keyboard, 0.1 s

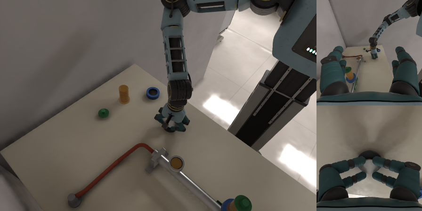R 111 747 458, 0 100 0, -89 0 45, 11, tips 19 -14 108, 19 14 107, -19 14 107, -19 -14 108. L 423 411 167, -78 7 62, 63 10 77, 112, tips 19 66 131, 19 -66 131, -19 -66 131, -19 66 131. Base. Camera 753, 6 80 60, 100 -8 0

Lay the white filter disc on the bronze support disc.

R> r3 x4 thumb 0 2 1 index 0 -1 -1 ring 0 1 0
